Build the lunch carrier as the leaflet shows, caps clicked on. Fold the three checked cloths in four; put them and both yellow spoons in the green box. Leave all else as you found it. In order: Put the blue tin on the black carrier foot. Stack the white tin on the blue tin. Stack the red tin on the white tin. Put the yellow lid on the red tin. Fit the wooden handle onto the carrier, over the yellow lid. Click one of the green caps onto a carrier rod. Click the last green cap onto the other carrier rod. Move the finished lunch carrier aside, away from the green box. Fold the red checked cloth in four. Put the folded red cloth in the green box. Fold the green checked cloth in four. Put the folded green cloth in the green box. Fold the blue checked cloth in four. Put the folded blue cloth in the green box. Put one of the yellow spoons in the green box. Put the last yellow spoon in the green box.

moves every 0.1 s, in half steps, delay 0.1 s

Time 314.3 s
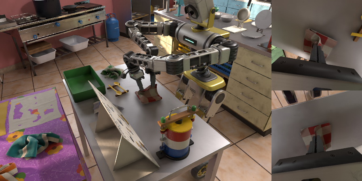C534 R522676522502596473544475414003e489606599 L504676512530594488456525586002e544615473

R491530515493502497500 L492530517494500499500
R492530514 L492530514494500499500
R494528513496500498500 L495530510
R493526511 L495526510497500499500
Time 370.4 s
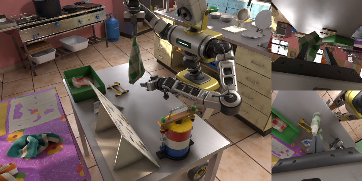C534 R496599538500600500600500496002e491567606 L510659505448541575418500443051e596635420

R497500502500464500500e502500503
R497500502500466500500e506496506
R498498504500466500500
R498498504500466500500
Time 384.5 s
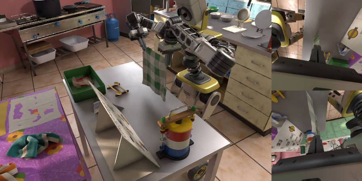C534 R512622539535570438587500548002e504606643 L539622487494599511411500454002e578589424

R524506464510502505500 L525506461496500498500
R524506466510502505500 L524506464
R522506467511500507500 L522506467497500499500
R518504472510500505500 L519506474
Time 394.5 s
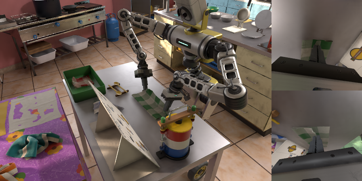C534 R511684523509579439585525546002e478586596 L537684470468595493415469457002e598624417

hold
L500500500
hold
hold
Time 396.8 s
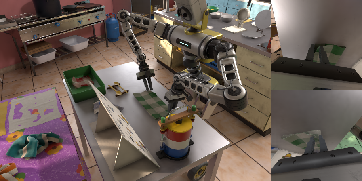C534 R518687527525581447588504547017e478586592 L545688474484599501412487455017e598625417

R514496510508500486500 L517498508507500489500
R512492511508500486504 L514492508505500490503
R506482513508500486500 L512482504504500491500
R499474517506498487500 L507472500503502493503
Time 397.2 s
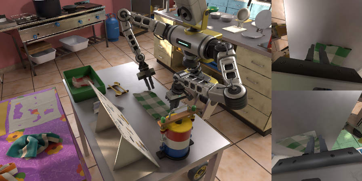C534 R521686529533581452588491546021e478584591 L549687476493600506411496454020e598624417

R490466518502496492500 L501464494501508497500
R484462519499490498505 L495460489499516498503
R478460518493484504500 L485456483499526498500
R473462517489480509503 L480456479498532497500
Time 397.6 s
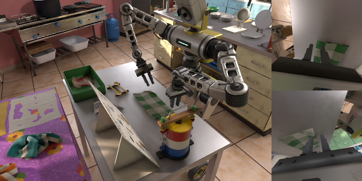C534 R519679533540580454586485549026e483575594 L549679475496600507408499460026e598620416

R470464516489478512500 L477456479496534498500
R473466514489478512500 L478460480497532499504
R480472510492484510500 L483470485497526499500
R485482507494490506500 L489480490498516501500
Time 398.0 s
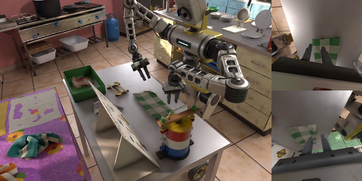C534 R513671537541579454577496563029e489567601 L545670471499600506401500483030e595614416

L494490494500508500500
hold
R500500500 L500500500
hold
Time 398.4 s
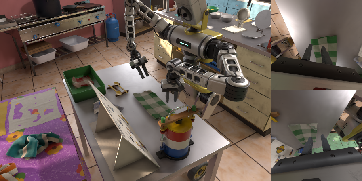C534 R512669538541579454575500567029e491566603 L543667469500600506400500492030e595613416

hold
hold
hold
R497498499499498503500
R494496501496496505500
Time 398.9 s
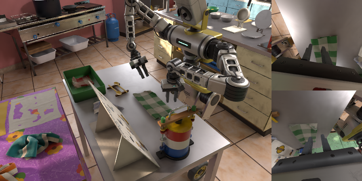C534 R511669538541579454575500567029e491565603 L543667470500600506400500491030e595613416

R490492504494494506500
R487488506491494508500
R483486506487492510500
R482484509486488511500
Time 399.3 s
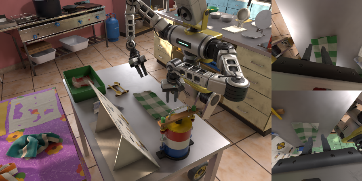C534 R509666539538579451571508570029e492565607 L543667469500600506400500491030e595613416

R479482511484486512500
R479478511482486516500
R479478511478482518500
R481476512477480519500
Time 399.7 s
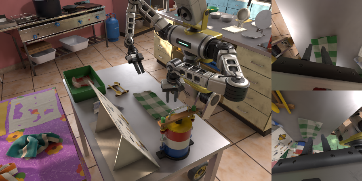C534 R504662541535576445562525575029e497566616 L543667470500600506400500491030e595613416

R482476513476478522500
R486478511473474524500
R489480509471472525500
R493480507470470528500
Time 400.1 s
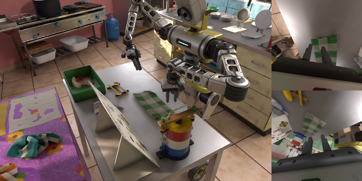C534 R501657544533570437541549577029e502572629 L543667469500600506400500491030e595613416

R498482504470468531500
R504484500468464532500e518556543
R510486496465460534500e514570541
R512488493463456535500e507574534
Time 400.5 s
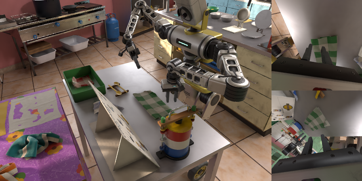C534 R501653544535562430507573568029e507582639 L543667469500600506400500491030e595613416

R518490487464454537500e498576520
R522494482463452539500e492578510
R524494478463450542500e486580504
R526496474461446543500
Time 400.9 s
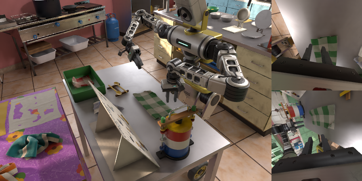C534 R505651541544554428463584540029e508599645 L543667469500600506400500491030e595613416

R530498469462442545500
R532500468463442547500e464566468
R531498467462440549500e458552460
R532500468462438549500e455542450
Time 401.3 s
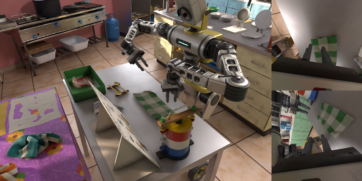C534 R511651534556552435428569493029e501614640 L543667470500600506400500491030e595613416

R530504469465436550500e452534443
R527506471468434551500e450522435
R524506474469434552500e452508434
R518508477472434553500e454496430
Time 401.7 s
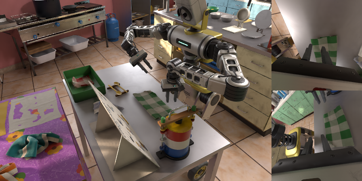C534 R518652528563560451425530441029e491622628 L543667470500600506400500491030e595613416

R513508480476436553500e458490432
R507510481480436550500e460478433
R502510485483438548500e466468427
R493508485487440548500e470464434
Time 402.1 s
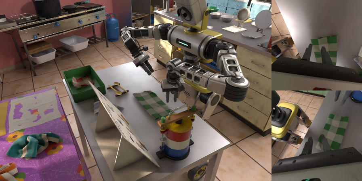C534 R520654523556577469459493409029e481620613 L543667470500600506400500491030e595613416

R488506489489442547500e478460434
R484506489493446545500e483452442
R480504491496450543500e488452446 Le502494499
R479500492498454539500e493454450
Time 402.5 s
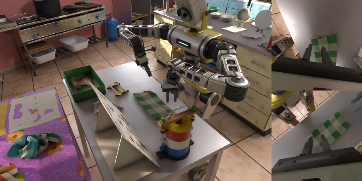C534 R517655521536592484505481402029e475611599 L543667470500600506400500491030e595613416

R475500494502458537500e496458455
R474496493502464534500e499456461
R475494494502468529500e502462468
R478494495503472527500e503464475
